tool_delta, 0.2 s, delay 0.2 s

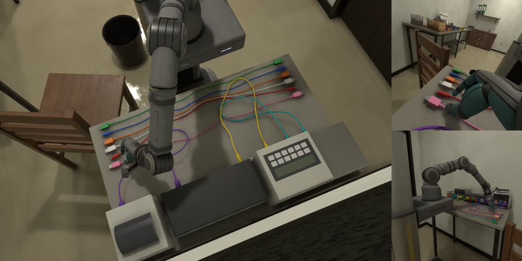R -277 921 256, -49 85 -20, -37 0 93, 10, tips 12 23 104, 13 55 105, 5 37 62. Base. Camera 974, -5 94 35, 100 5 0

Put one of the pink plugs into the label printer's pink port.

R509499533499500501500t500500500i499499500m500500500 B500500500
